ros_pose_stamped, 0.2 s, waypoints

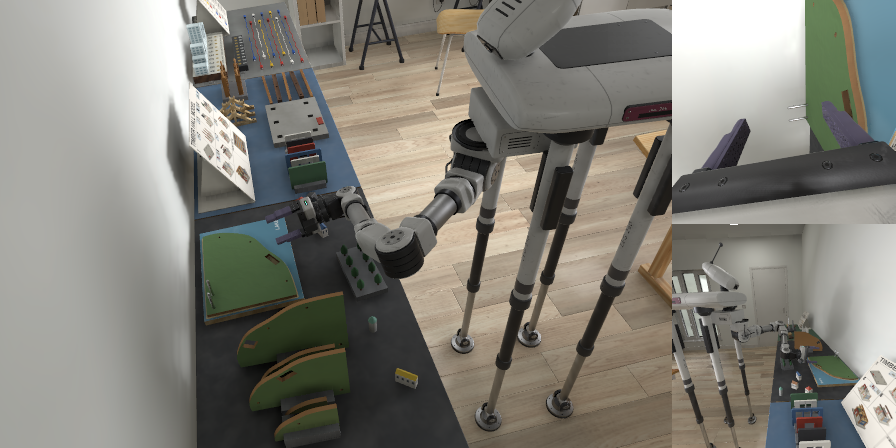R 782 -25 127, 97 21 -16, -13 -15 -98, 91. Base. Camera 637 1021 1084, -2 -74 -68, -99 10 -8
pose: {position: {x: 0.7825, y: -0.0245, z: 0.1274}, orientation: {x: -0.620, y: 0.441, z: -0.437, w: 0.479}}
gripper: {position: 0.0914}
base: {forward: 0.0000, left: 0.0000, turn_left: 0.000}

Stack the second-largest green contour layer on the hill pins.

pose: {position: {x: 0.7845, y: 0.0092, z: 0.1368}, orientation: {x: -0.686, y: 0.406, z: -0.405, w: 0.447}}
gripper: {position: 0.0514}
base: {forward: -0.0001, left: 0.0000, turn_left: 0.000}
